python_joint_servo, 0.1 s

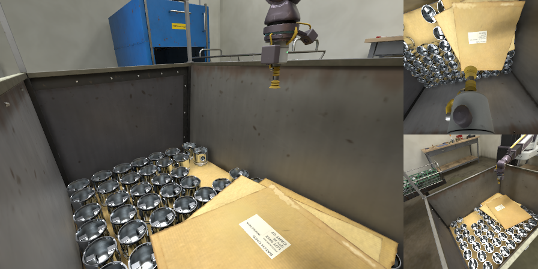R joints 78 81 101 45 0 -81 -78, 177 -605 712, 0 0 -100, 0 100 0, 40. Torso joints 506. Camera 585 -363 783, -56 -73 -38, -78 62 -4
arm.servo_j([1.362, 1.410, 0.101, 0.045, -0.004, -1.411, -1.361])
arm.gripper.move(0.040)
torso.move(0.506)

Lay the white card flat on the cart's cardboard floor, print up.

arm.servo_j([1.279, 1.362, 0.109, 0.054, 0.000, -1.362, -1.279])
